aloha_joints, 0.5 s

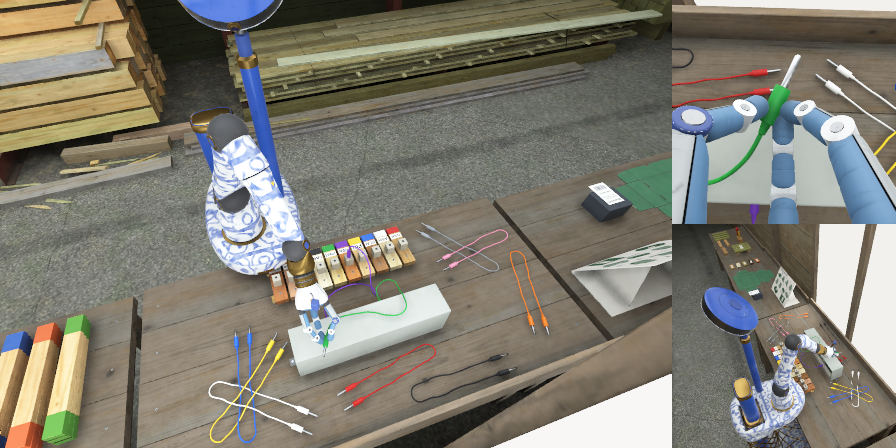R joints -24 18 0 127 -120 19 -103, 567 150 194, 74 2 -68, -31 -88 -37, 6, tips 0 -23 146, 7 1 148, -3 1 145. Torso joints 576. Base. Camera 919 102 1092, -61 18 -77, 31 95 -3
[-0.422, 0.306, 0.003, 2.218, -2.088, 0.336, -1.805, 0.04, 0.000, -0.023, 0.146, 0.007, 0.001, 0.148, -0.003, 0.001, 0.145, 0.576, 0.000, 0.000, 0.000]

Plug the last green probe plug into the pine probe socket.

[-0.691, 0.198, 0.238, 2.458, -1.796, 0.835, -1.255, 0.13, 0.000, -0.006, 0.138, -0.021, -0.012, 0.127, 0.019, -0.011, 0.127, 0.576, 0.000, 0.000, 0.000]
